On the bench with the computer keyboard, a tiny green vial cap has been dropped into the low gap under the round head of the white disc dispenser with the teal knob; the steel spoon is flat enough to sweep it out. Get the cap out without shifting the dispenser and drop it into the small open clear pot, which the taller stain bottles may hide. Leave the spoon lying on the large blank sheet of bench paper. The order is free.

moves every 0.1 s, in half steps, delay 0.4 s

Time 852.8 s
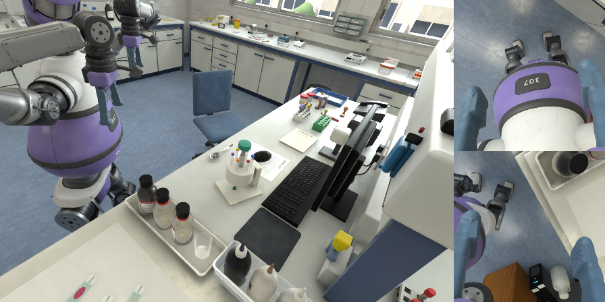C538 R426593392500600500509500400100e370554337 L421587467500600500509500400100e414550545

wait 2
R501500497502502499500
R505500491504502498500
R508498485507504497500e490514489
R510498480511506495500e484520485
R511500475513508494500e483528482
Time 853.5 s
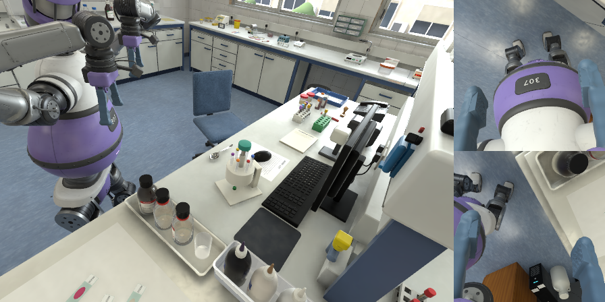C538 R426593392500600500509500400100e370554337 L421587467500600500509500400100e414550545

R513502472515508493500e483536477
R519504469518508492500e484544474
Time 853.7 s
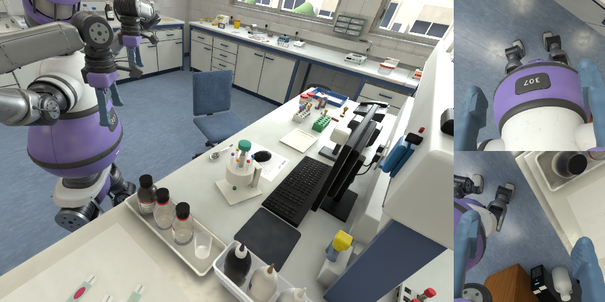C538 R426592391501600502508502400100e370555336 L421587467500600500509500400100e414550545

R522506468520510491500e486552474
R524510467523510492500e488556475
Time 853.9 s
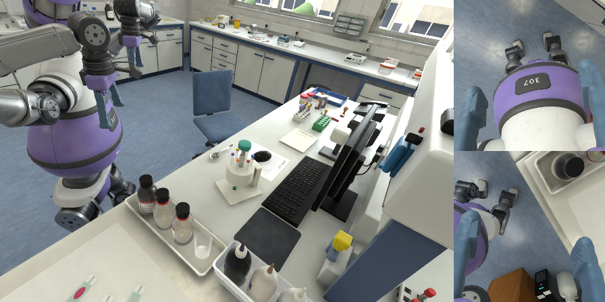C538 R428592388503600507505507400100e368557334 L421587467500600500509500400100e414550545

R527514468523508492500e493562475
R530520470524506491500e501568478
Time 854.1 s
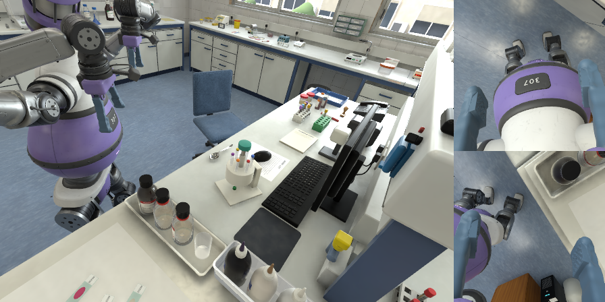C538 R429593385506599513503513401100e366561332 L421587467500600500509500400100e414550545

R536524477525504493500e510572480
R542528485525500493500e521574484
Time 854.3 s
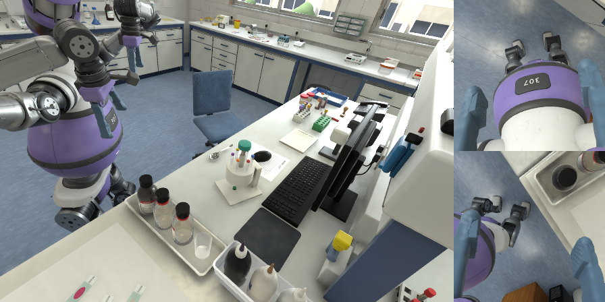C538 R432593381510597521499521402100e364567329 L421587467500600500509500400100e414550545

R547530496524498491500e530574488
R553532509523496492500e543572493
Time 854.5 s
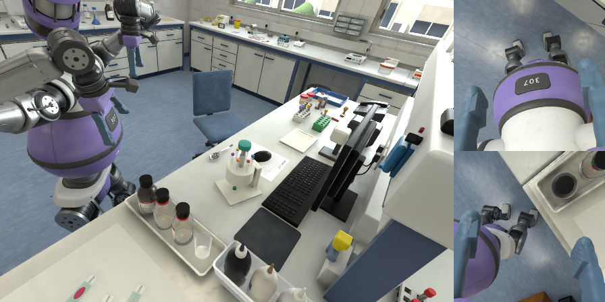C538 R435595378514594530497531405100e364574326 L421587467500600500509500400100e414550545

R557532522521492493500e553568500
R561532536519488493500e563562508 Le500500500
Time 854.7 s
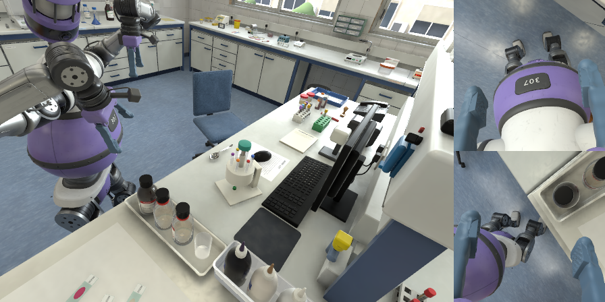C538 R439598375517590539498540409100e365582323 L421587467500600500509500400100e414550545

R563526550516486492500e572550513
R564520567511484490500e581540522
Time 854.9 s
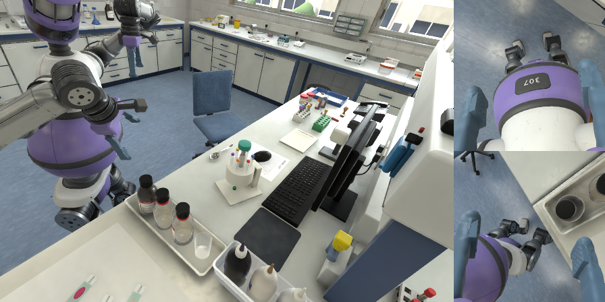C538 R445601375520585548500549413100e368591322 L421587467500600500509500400100e414550545

R560518578505482491500e583524527
R558512588502480490500e587510535
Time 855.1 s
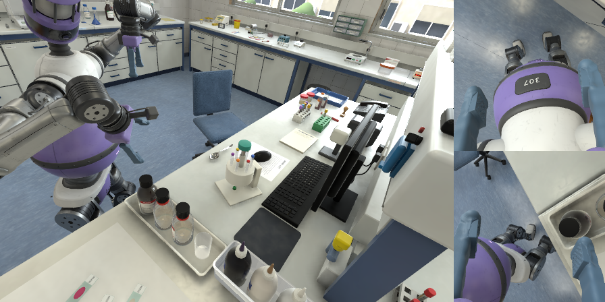C538 R451605378519581556505556417100e374599322 L421587467500600500509500400100e414550545

R554504592498478490500e584498538
R548500594494478487500e582484543
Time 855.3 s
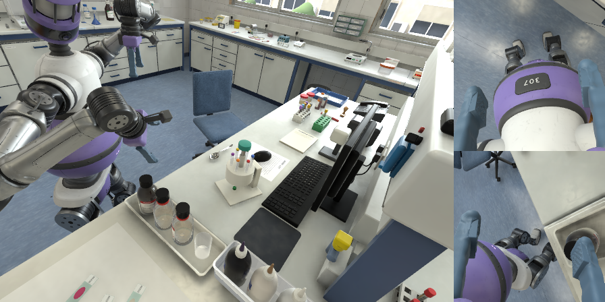C538 R458608385518577561511560421100e382605324 L421587467500600500509500400100e414550545

R543496597489480485500e577470546
R536494596484480485500e571462548
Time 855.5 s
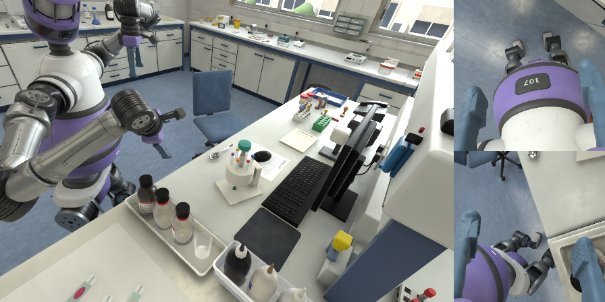C538 R465610394516576564519561423100e392608327 L421587467500600500509500400100e414550545

R530490588482482484500e563454550 Le499498498
R526490580482484484500e551448549
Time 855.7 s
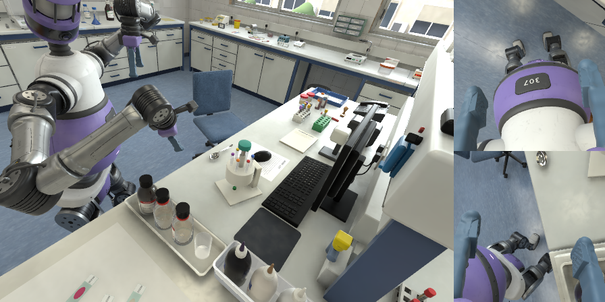C538 R471610404513576564529559424100e402608331 L421587467500600500509500400100e414550545

R525490572481484482500e543442549
R521488565478486482500e536440549
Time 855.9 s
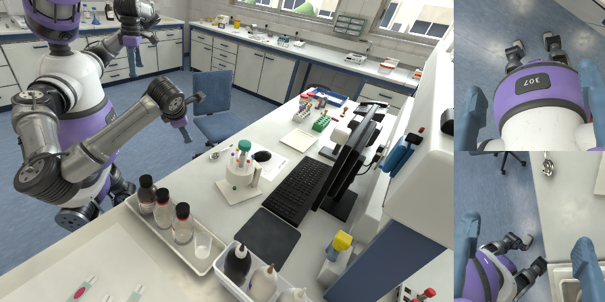C538 R475610416512578561538553424100e411605337 L421587467500600500509500400100e414550545

R519486555476490482500e529442548
R517488545478490482500e520444544
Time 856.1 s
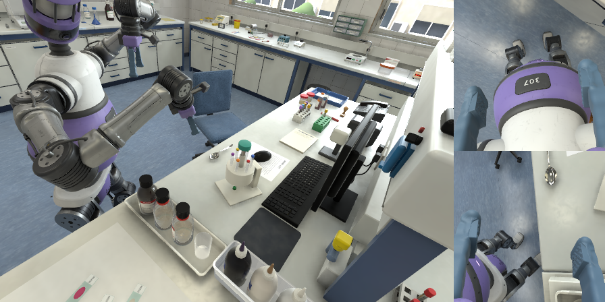C538 R479609425512582556546545424100e418600343 L421587467500600500509500400100e414550545

R516488534479492483500e513450538
R514488529482494484500e510454535
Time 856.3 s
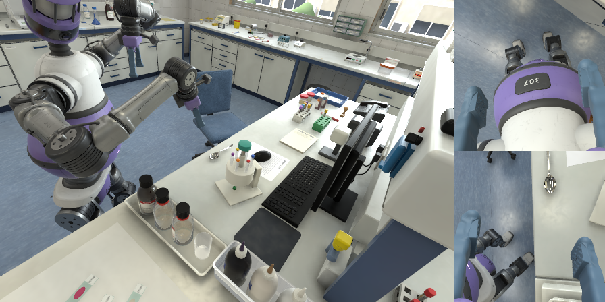C538 R481608433515585550554536423100e423593349 L421587467500600500509500400100e414550545

R513488523484496485500e505458531
R510490517486498489500e501464526
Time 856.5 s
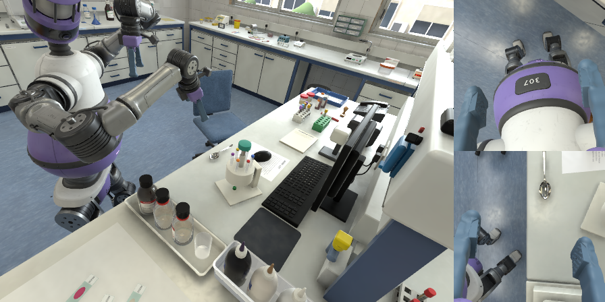C538 R483606439519589542559525423100e427586354 L421587467500600500509500400100e414550545

R510490511489498492500e500472520
R506494508492498493500e500480513
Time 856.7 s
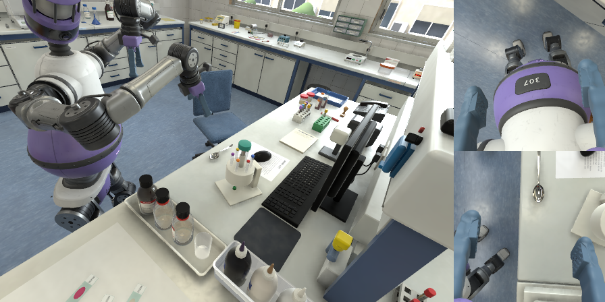C538 R485605443523590536562515423100e428581359 L421587467500600500509500400100e414550545

R504496503e499488507
hold
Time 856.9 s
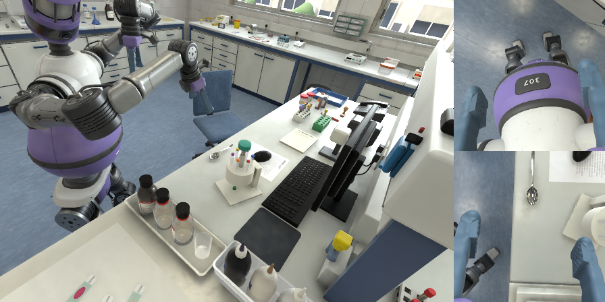C538 R486603445527591531564507424100e429576362 L421587467500600500509500400100e414550545

R500500500500500500500
hold
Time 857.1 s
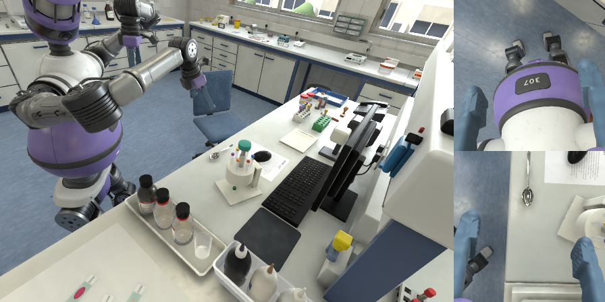C538 R487602446530591528565502424100e429573365 L421587467500600500509500400100e414550545

hold
R507528506500498500500
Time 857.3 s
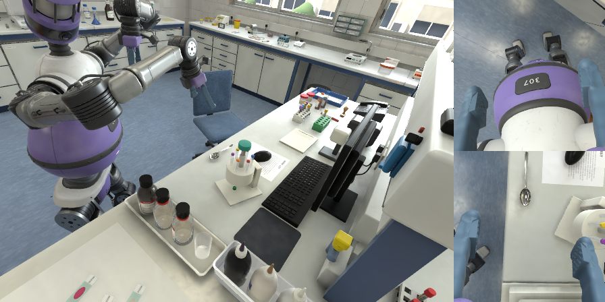C538 R487602446531591527565500424100e429571366 L421587467500600500509500400100e414550545

R513558509501498497491
R518580514501496497500
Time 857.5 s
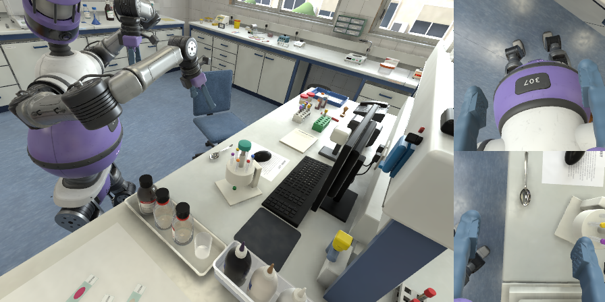C538 R487602446531591527565500424100e429571366 L421587467500600500509500400100e414550545

R519588518503494496478
R518592520505492496500
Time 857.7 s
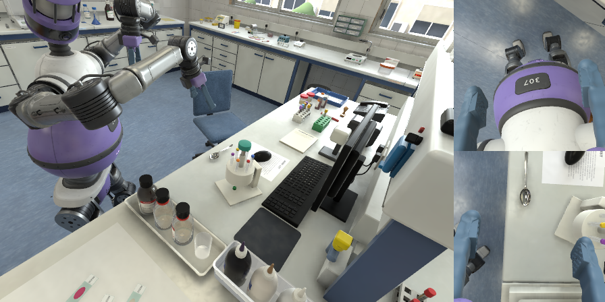C538 R488603447531591527565500424100e429571366 L421587467500600500509500400100e414550545

R519592518505492496486e512536503
R521594517503494496500e514540507
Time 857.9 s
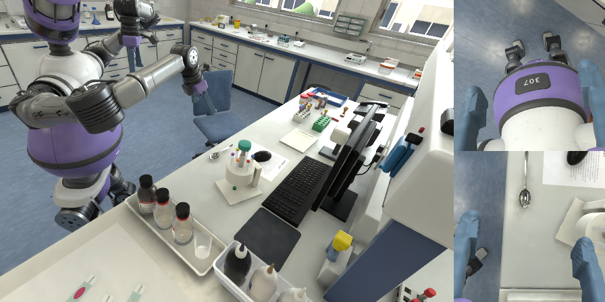C538 R489611448532591527566500425099e430574366 L421587467500600500509500400100e414550545

R521594517503494496489e516548510
R518594516505492496500e513546509
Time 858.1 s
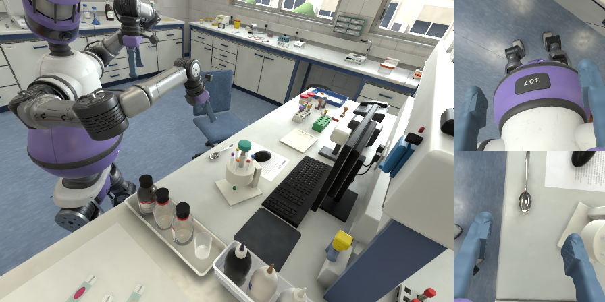C538 R492621450532590529568500427078e432579366 L421587467500600500509500400100e414550545

R518592516505492496500
R521592517505494496500
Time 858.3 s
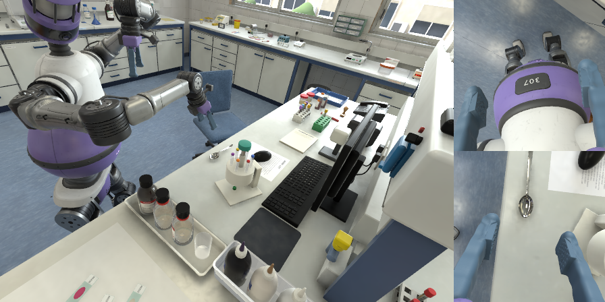C538 R494631452532589531570500429064e433583366 L421587467500600500509500400100e414550545

R519592518503494496500
R518584516501496497500
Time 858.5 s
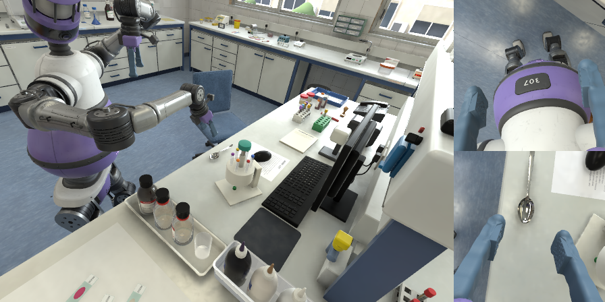C538 R496642454532589533572500431054e435588368 L421587467500600500509500400100e414550545

R516574515502496499500
R512556512502498499500
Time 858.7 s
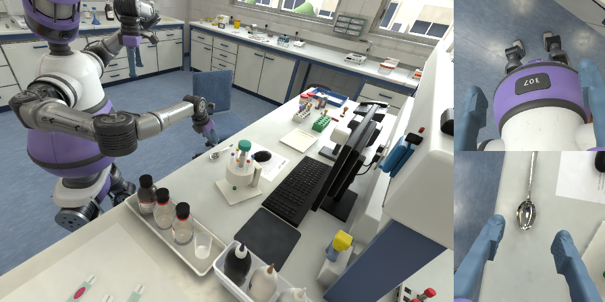C538 R498652456532588536574500433054e437593369 L421587467500600500509500400100e414550545

R509536509
R506518504
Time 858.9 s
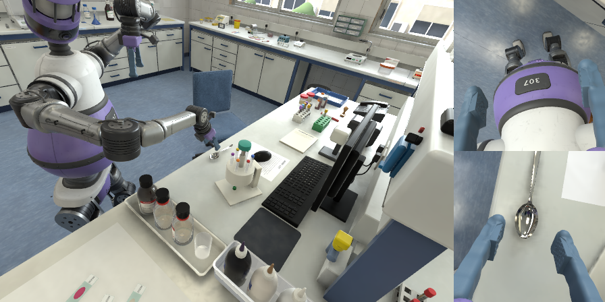C538 R500662458532587537576500434054e438599371 L421587467500600500509500400100e414550545

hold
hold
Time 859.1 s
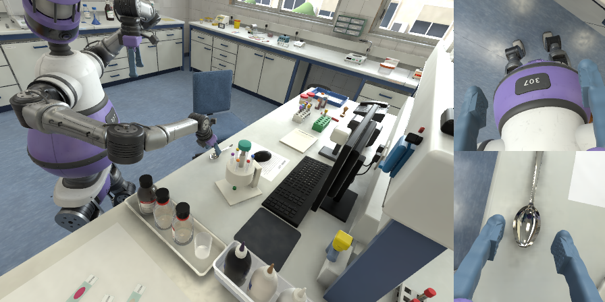C538 R502670459532587538576500435054e439604374 L421587467500600500509500400100e414550545

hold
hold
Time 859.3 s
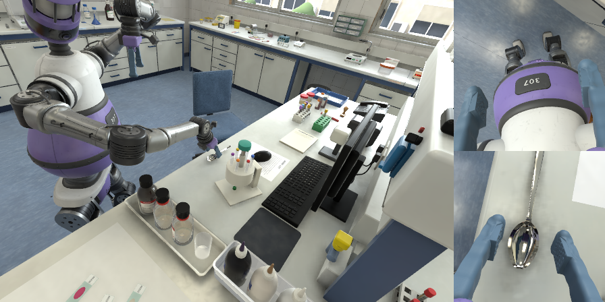C538 R503673460532587538576500435054e440606376 L421587467500600500509500400100e414550545

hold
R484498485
